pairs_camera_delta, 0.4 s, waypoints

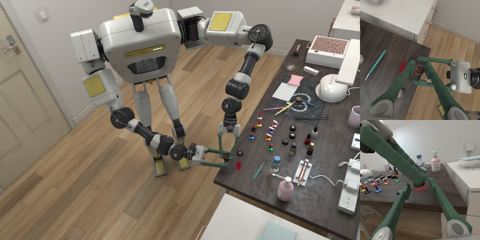R 228 198 1395, 95 12 -29, -29 69 -66, 56. L 226 175 1366, -7 98 20, -95 -13 30, 28. Camera 1927, -12 -71 -69

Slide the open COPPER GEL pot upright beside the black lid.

R: position x=-19 y=-3 z=+6 rotation rx=+0.0 ry=+0.1 rz=+0.1 | L: position x=+0 y=+0 z=+0 rotation rx=+0.0 ry=+0.0 rz=+0.1 grip=-27
